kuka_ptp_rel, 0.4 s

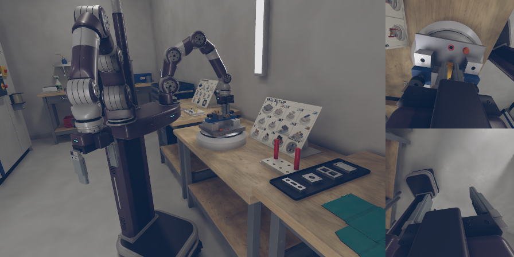R joints 54 14 24 104 0 38 -54, 269 -479 255, 0 0 -100, 0 -100 0, 94. L joints 43 13 36 101 1 29 -84, 311 423 198, 1 -1 -100, -64 -77 0, 15. Torso joints 729. Base. Camera 783 -824 537, -48 83 -30, 87 48 -6

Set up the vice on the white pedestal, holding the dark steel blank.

L: PTP_REL {A1 -0.07, A2 1.32, A3 0.78, A4 -0.50, A5 0.04, A6 -1.60, A7 0.02}
L: GRIP(0.0)
